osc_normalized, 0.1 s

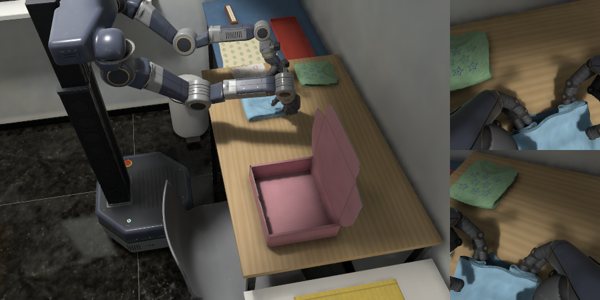R 642 -160 906, -35 47 -81, 92 0 -40, 38, tips 15 20 124, 23 73 126, 6 73 125, -10 40 66, -22 39 58. L 640 -67 905, -35 -47 -81, -92 0 40, 37, tips 15 -21 125, 23 -73 125, 7 -73 125, -10 -40 66, -21 -39 60. Base. Camera 257 -1222 1996, 10 62 -78, 99 -17 -1

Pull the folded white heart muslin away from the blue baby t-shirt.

[0.001, -0.003, -0.003, -0.007, -0.012, 0.000, 0.24, 0.000, 0.000, 0.000, 0.000, 0.000, 0.000, 0.000, 0.000, 0.000, 0.000, 0.000, 0.000, 0.000, 0.000, 0.000, 0.004, -0.002, 0.003, -0.002, -0.005, 0.001, 0.22, 0.000, 0.000, 0.000, 0.000, 0.000, 0.000, 0.000, 0.000, 0.000, 0.000, 0.000, 0.000, 0.000, 0.000, 0.000, 0.000, 0.000, 0.000]
